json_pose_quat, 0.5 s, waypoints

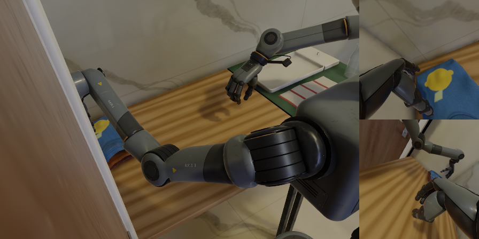R 481 -27 115, 0 15 -99, -3 99 15, 23, tips 17 27 124, 25 66 125, 6 66 125, -14 67 121. L 672 513 125, -10 -4 -99, -94 -33 11, 96, tips 17 10 123, 29 -104 124, 6 -104 124, -18 -104 121. Base. Camera -166 512 766, 69 -30 -66, -47 -88 -10
{"right": {"position": [0.481, -0.027, 0.115], "rotation": [0.001, -0.016, 0.997, 0.076], "gripper": 0.023, "thumb": [0.017, 0.027, 0.124], "index": [0.025, 0.066, 0.125], "middle": [0.006, 0.066, 0.125], "ring": [-0.014, 0.067, 0.121]}, "left": {"position": [0.672, 0.513, 0.125], "rotation": [0.048, 0.815, -0.576, -0.029], "gripper": 0.096, "thumb": [0.017, 0.010, 0.123], "index": [0.029, -0.104, 0.124], "middle": [0.006, -0.104, 0.124], "ring": [-0.018, -0.104, 0.121]}, "base": [0.000, 0.000, 0.000]}

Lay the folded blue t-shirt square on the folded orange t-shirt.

{"right": {"index": [0.025, 0.067, 0.125], "ring": [-0.015, 0.067, 0.121]}, "left": {"position": [0.659, 0.472, 0.160], "rotation": [0.009, 0.950, -0.313, 0.003], "thumb": [0.017, 0.009, 0.123], "index": [0.028, -0.104, 0.124], "middle": [0.006, -0.103, 0.124]}}
